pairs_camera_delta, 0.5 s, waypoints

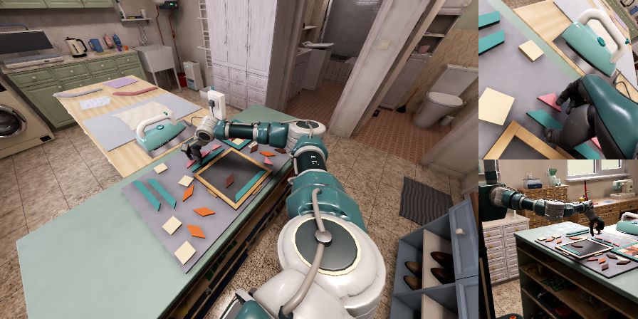R -203 2 734, 1 72 69, -83 -38 41, 26, tips 15 18 124, 15 74 125, 6 44 74, -10 40 66, -21 39 59. Base. Head -48 44. Camera 574, 0 -72 -70

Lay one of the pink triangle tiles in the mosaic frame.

position x=-41 y=+0 z=+34 rotation rx=+0.4 ry=-0.7 rz=-0.7 grip=+1 thumb thumb_x=+0 thumb_y=+0 thumb_z=+0 index index_x=+0 index_y=+1 index_z=+0 middle middle_x=+0 middle_y=+0 middle_z=+0 ring ring_x=+0 ring_y=+0 ring_z=+0 little little_x=+0 little_y=+0 little_z=+0 | base forward=+0 left=+0 turn_left=+0.0
